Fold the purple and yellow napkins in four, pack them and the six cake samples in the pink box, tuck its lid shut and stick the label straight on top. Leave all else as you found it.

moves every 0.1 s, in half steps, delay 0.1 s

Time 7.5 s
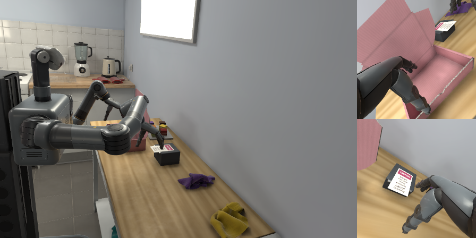C519 R477640544499600500598501519096t517487622i529606624m506607625r482607621e457593450 L418634617500600501402501482096t517513622i529394623m506393625r482393621e348660606

hold
R509490484
R521476462
R529468447
R531466441
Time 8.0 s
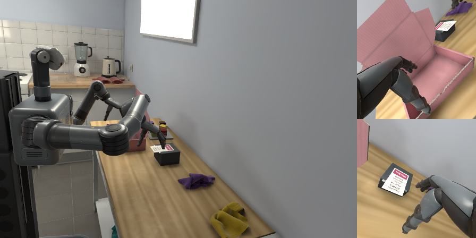C519 R480637539500600500598500519096t517487622i529606624m506607625r482607621e457592446 L418634617500600500402500482096t517513622i529394623m506393625r482393621e348660606

R532466443
R531466446
R534476439
R540488430
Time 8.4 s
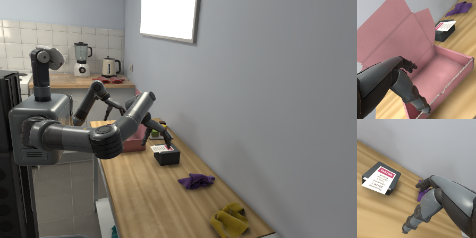C519 R487630527499600500598501519096t517487622i529606623m506607625r482607621e453589434 L418634617500600500402500482096t517513622i529394623m506393625r482393621e348660606

R544496425
R547498426
R545498427
R545498427
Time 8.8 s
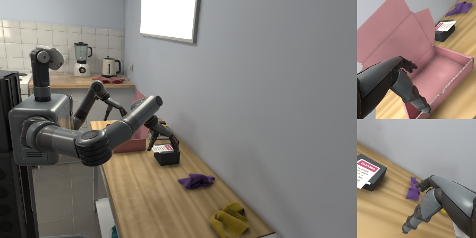C519 R496629510499600500598501519096t517487622i529606623m506607625r482607621e447588421 L418634616500600500402500482096t517513622i529394623m506393625r482393621e348660606

R544498425
R544498425
R545498427
R545500427
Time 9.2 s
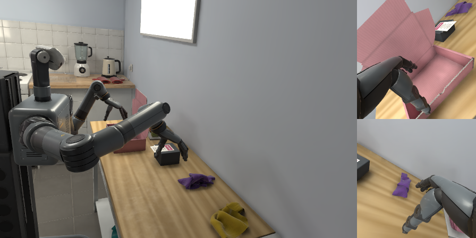C519 R506628494499600500598501519096t517487622i529606623m506607625r482607621e440588412 L418634616500600500402500482096t517513622i529394623m506393625r482393621e348660606

R544500425501500497500
R544498425
R544498425
R543498428500502500500
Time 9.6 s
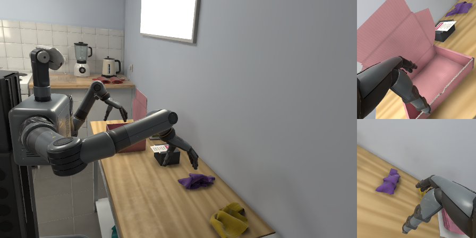C519 R515628478500600500598500519096t517487622i529606623m506607625r482607621e434588405 L418634616500600501402500482096t517513622i529394623m506393625r482393621e348660606

R532498447
R513500477
hold
hold
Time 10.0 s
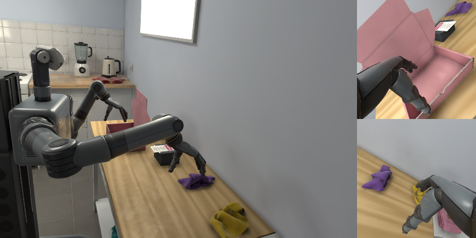C519 R521628468500600500598500519096t517487622i529606623m506607625r482607621e432589403 L418634616500600501402500482096t517513622i529394623m506393625r482393621e348660606

R500498500
hold
R500500500
L505496497501504497500
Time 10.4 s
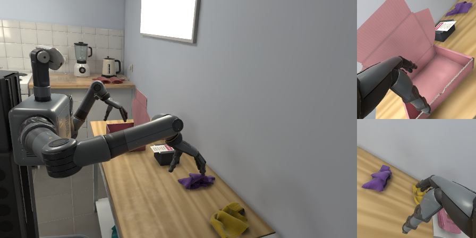C519 R521628468500600500598500519096t517487622i529606623m506607625r482607621e432589403 L418634617500600501402500482096t517513622i529394623m506393625r482393621e348660606

L516488487502512492500e505498504
L531478475504522485500e510496508
L544468458507532478500e514496510
L553456443508542468500e518492512
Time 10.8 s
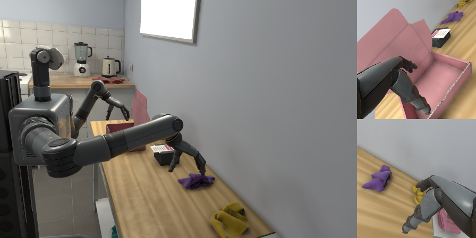C519 R521628469500600500598500519096t517487622i529606623m506607625r482607621e432589403 L423631612509600502401509494096t517513622i529394623m506393625r482393621e350660607

L557442423508552461500e524494515
L557428405506558455500e531492518
L550414387502562448500e532488519
L537400372496566443500e534486518
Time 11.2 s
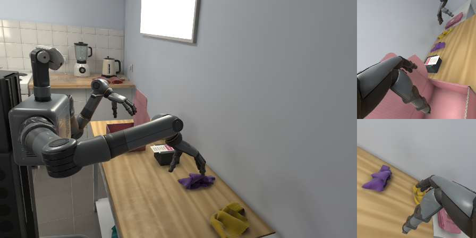C519 R521628469500600500598500519096t517487622i529606623m506607625r482607621e432589403 L436617594538593498413536534096t517513622i529394623m506393625r482393621e355658611

L516390362491570439500e535484517
L495380362482568437500e538484518
L474374371473566441500e538482518
L458372386463562448500e538478518
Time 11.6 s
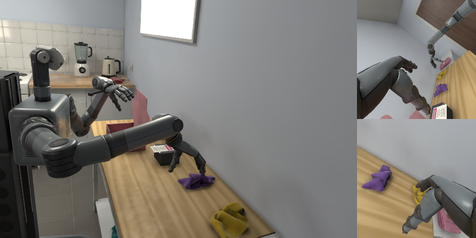C519 R521628469500600500598500519096t517487622i529606623m506607625r482607621e432589403 L438592563564567463462570561096t517513622i529394623m506393625r482393621e363654616

L450372406456554455500e537478516
L452376431450546464500e539478515
L462382453446538476500e538476513
L481392474445530489500e535474513
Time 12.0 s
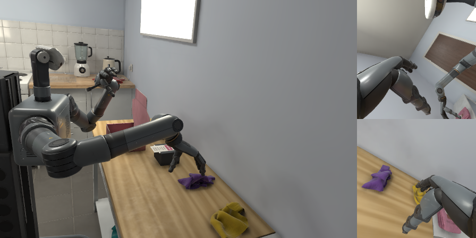C519 R521628469500600500598500519096t517487622i529606623m506607625r482607621e432589403 L428563543557530423505592539096t517513622i529394623m506393625r482393621e372647621

L501406490447520499500e531474511
L522424500451512509500e528476510
L539442505456506517500e527476508
L552462506463500524500e524478508
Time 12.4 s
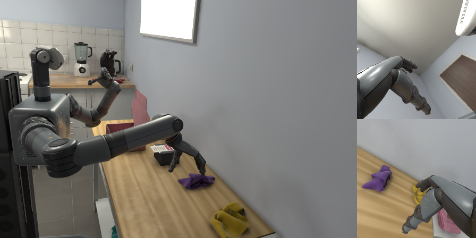C519 R521628469500600500598500519096t517487622i529606623m506607625r482607621e432589403 L429544541546500411505600503096t517513622i529394623m506393625r482393621e379641624

L558478504472496526500
L560492503479492526500
L554500502485492524500e510482508
L544506502490492521500e508486504
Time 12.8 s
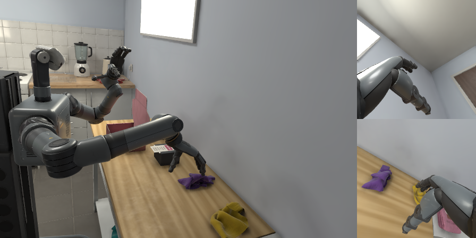C519 R521628469500600500598500519096t517487622i529606623m506607625r482607621e432589403 L442540542550493414486598484096t517513622i529394623m506393625r482393621e383635626

L533508499494494516500e505490504
L519506499497496509500e501494504
L508504502499498506500e500498500
hold
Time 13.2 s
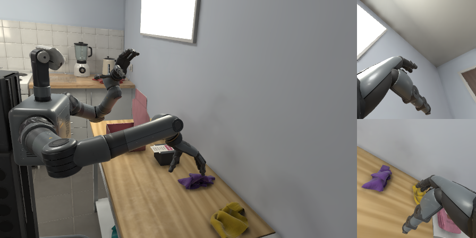C519 R521628469500600500598500519096t517487622i529606623m506607625r482607621e432589403 L449541542554495416476595479096t517513622i529394623m506393625r482393621e385633627

hold
hold
L502500499
L506500498499498503500
L518502495498496508500
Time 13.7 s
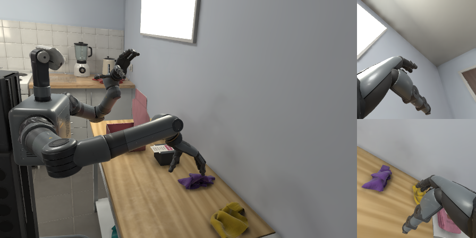C519 R521628469500600500598500519096t517487622i529606623m506607625r482607621e432589403 L449541542554496416476595479096t517513622i529394623m506393625r482393621e385633627

L534510489498496518500e517482503
L554524483500492529500e521476506
L568544476506488537500e525466505
L578568470514486546500e528460506
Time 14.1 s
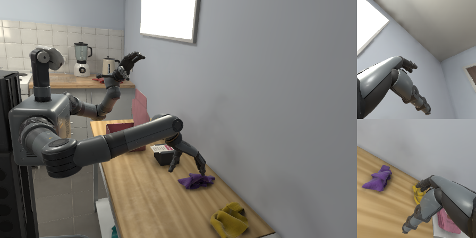C519 R521628469500600500598500519096t517487622i529606623m506607625r482607621e432589403 L457544540558502418464591477096t517513622i529394623m506393625r482393621e388629628

L578598465523482557500e527452508
L570628465537480562500e529446504
L554654473549482566500e525442505
L532672486558484569500e522440507
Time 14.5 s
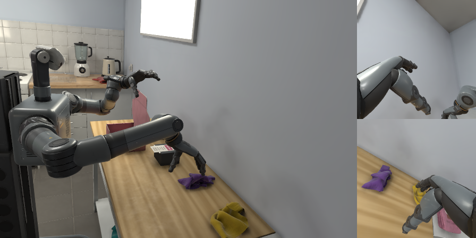C519 R521628469500600500598500519096t517487622i529606623m506607625r482607621e432589403 L473567534560539430434573485096t517513622i529394623m506393625r482393621e394620628

L503674505564488568500e518440505
L478662522567494564500e516446502
L463638534564498556500e511452502
L454610540557502549500e511456498
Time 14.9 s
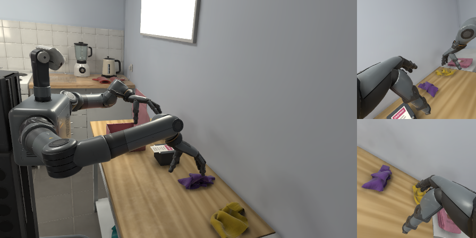C519 R521628469500600500598500519096t517487622i529606623m506607625r482607621e432589403 L474605536532588465406535503096t517513622i529394623m506393625r482393621e398608629

L456580539544502541500e508464497
L465552530530502528500
L481528518518502517500
L494508506
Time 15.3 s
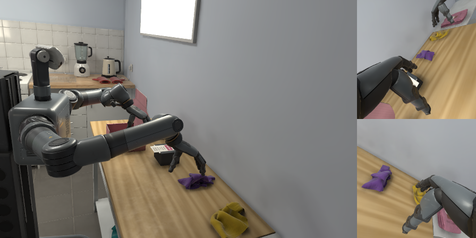C519 R521628469500600500598500519096t517487622i529606623m506607625r482607621e432588403 L463625546503600497401503511096t517513622i529394623m506393625r482393621e399601629

hold
L500498500
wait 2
R499502503
R499510517500508500500t500501500r500496500
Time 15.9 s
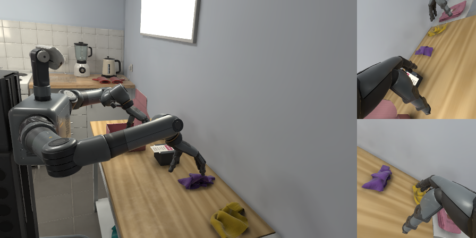C519 R521628469500600500598500519096t517487622i529606623m506607625r482607621e432588403 L463625547500600500401500511096t517513622i529394623m506393625r482393621e400601629

R499518534500516500500t500507502i500496501m500498500r501494500
R498522544500520500500t500502501i500498501r500498500
R498522544500522500500t500505501i499494501m500493500r500496500
R498522544500520500500t500507500i499494500m500489500r500495500
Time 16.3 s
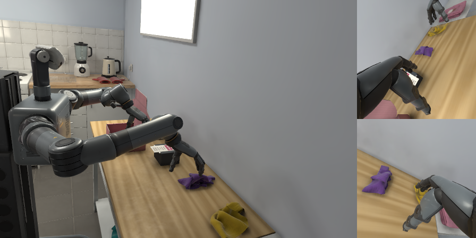C519 R521631475500600500600500509096t517491623i529603624m506606625r482602621e436589407 L463625547500600500401500511096t517513622i529394623m506393625r482393621e400601629

R497522543500520500500t500509501i499491500m500488500r501493500
R497522543500520500500t500510501i499490500m500490500r501490500
R497522543500520500500i499494500r501494500
R498522544500520500500t500505498i499495500m500495500r500495500
